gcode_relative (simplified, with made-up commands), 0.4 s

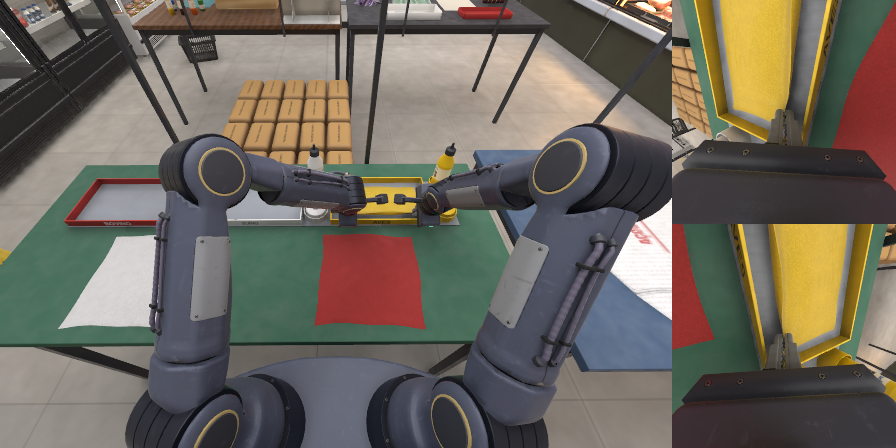R 579 -246 23, 50 1 -87, 87 1 50, 2. L 579 -32 22, 50 0 -87, -87 -1 -50, 2. Base. Head 0 52. Camera 49 -1 648, 61 0 -79, 0 -100 0

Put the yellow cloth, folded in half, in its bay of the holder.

T1 G91 G1 X0.8 Y1.5 Z0.0 A0.0 B0.0 C0.0 S4.3
T2 G91 G1 X0.2 Y0.5 Z0.2 A0.0 B0.0 C0.0 S1.9
